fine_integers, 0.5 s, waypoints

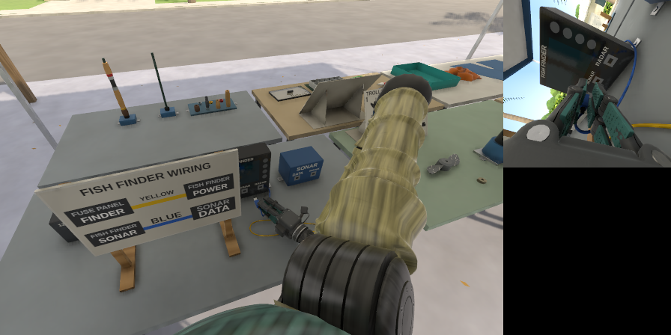R 382 -528 79, 98 -20 -1, -3 -10 -99, 13. Base. Head -53 42. Camera 100 -68 747, 45 -59 -67, -80 -60 0
38242,-52830,7894,-12018,13213,-14219,1305,0,0,0,-9266,7330

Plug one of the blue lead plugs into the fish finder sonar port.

39971,-51711,5244,-11118,13898,-13373,27,5,-3,1,-9246,7336
